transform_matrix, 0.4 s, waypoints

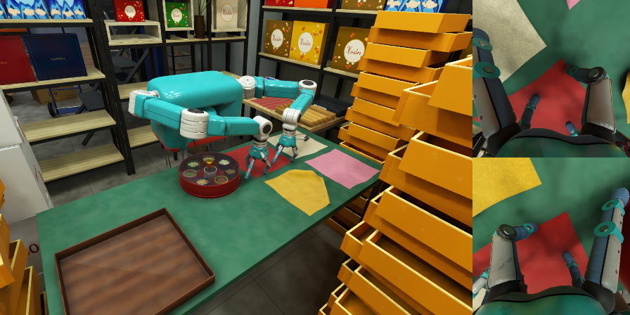R 403 88 13, 0 0 -100, -94 -35 0, 60, tips 0 -36 123, 93 0 111, 0 37 123, -91 0 113. L 395 273 12, -1 0 -100, 99 17 -1, 60, tips 0 37 123, 96 0 109, 0 -37 123, -96 0 108. Base. Camera 1097 -560 648, -68 52 -52, 59 81 4
right matrix: 0.347 -0.938 0.002 0.403 -0.938 -0.347 -0.005 0.088 0.005 0.000 -1.000 0.013; gripper: 0.060; thumb: 0.000 -0.036 0.123; index: 0.093 0.000 0.111; middle: 0.000 0.037 0.123; ring: -0.091 0.000 0.113
left matrix: -0.170 0.985 -0.006 0.395 0.985 0.170 0.003 0.273 0.004 -0.005 -1.000 0.012; gripper: 0.060; thumb: 0.000 0.037 0.123; index: 0.096 0.000 0.109; middle: 0.000 -0.037 0.123; ring: -0.096 0.000 0.108
base: 0.000 0.000 0.000

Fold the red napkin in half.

right matrix: 0.347 -0.938 0.003 0.403 -0.938 -0.347 -0.004 0.088 0.005 -0.002 -1.000 0.010; gripper: 0.058; thumb: 0.000 -0.034 0.123; index: 0.096 0.000 0.108; middle: 0.000 0.035 0.123; ring: -0.095 0.000 0.109
left matrix: -0.170 0.985 -0.006 0.396 0.985 0.170 0.004 0.273 0.005 -0.005 -1.000 0.010; gripper: 0.058; thumb: 0.000 0.035 0.123; middle: 0.000 -0.035 0.124; ring: -0.095 0.000 0.109
